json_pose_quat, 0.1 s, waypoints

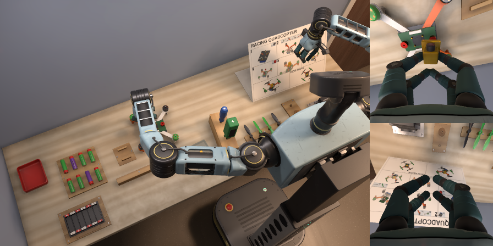R 423 -279 270, 0 0 -100, -11 99 0, 5, tips 19 -11 131, 19 10 131, -19 10 131, -19 -11 131. L 523 431 123, 19 -7 -98, 33 94 -1, 20, tips 18 17 130, 19 -19 131, -19 -8 129, -19 2 128. Base. Camera -226 652 1477, 42 -24 -88, -44 -90 3
{"right": {"position": [0.423, -0.279, 0.270], "rotation": [0.000, -0.054, 0.999, 0.000], "gripper": 0.005, "thumb": [0.019, -0.011, 0.131], "index": [0.019, 0.010, 0.131], "middle": [-0.019, 0.010, 0.131], "ring": [-0.019, -0.011, 0.131]}, "left": {"position": [0.523, 0.431, 0.123], "rotation": [0.099, 0.165, 0.981, -0.021], "gripper": 0.020, "thumb": [0.018, 0.017, 0.130], "index": [0.019, -0.019, 0.131], "middle": [-0.019, -0.008, 0.129], "ring": [-0.019, 0.002, 0.128]}, "base": [0.000, 0.000, 0.000]}

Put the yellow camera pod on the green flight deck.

{"right": {"position": [0.423, -0.278, 0.270], "gripper": 0.006, "index": [0.019, 0.011, 0.131], "middle": [-0.019, 0.010, 0.132], "ring": [-0.019, -0.010, 0.132]}, "left": {"position": [0.507, 0.406, 0.121], "rotation": [0.090, 0.468, 0.877, -0.060], "gripper": 0.005, "thumb": [0.018, 0.000, 0.124], "index": [0.019, 0.007, 0.119], "middle": [-0.019, 0.011, 0.118], "ring": [-0.019, -0.016, 0.117]}}
